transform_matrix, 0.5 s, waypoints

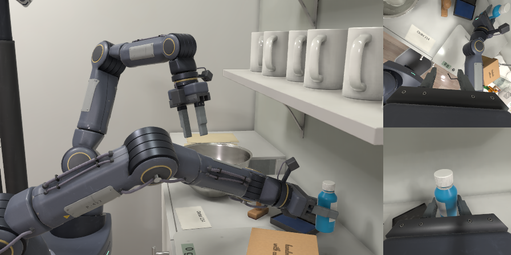R 760 102 100, 91 23 -34, 24 -97 0, 44. L 414 109 290, 21 -18 -96, 73 -62 28, 52. Camera 531 -839 526, -13 96 -23, 99 13 1
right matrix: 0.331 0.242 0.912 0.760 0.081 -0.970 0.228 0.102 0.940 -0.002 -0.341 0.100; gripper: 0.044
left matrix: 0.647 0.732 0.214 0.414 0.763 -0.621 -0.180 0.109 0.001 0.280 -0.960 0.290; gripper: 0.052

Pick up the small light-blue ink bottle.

right matrix: 0.275 0.592 0.758 0.566 0.199 -0.806 0.557 0.078 0.941 -0.002 -0.339 0.128; gripper: 0.038
left matrix: 0.942 0.317 0.112 0.432 0.327 -0.940 -0.093 0.075 0.076 0.125 -0.989 0.287
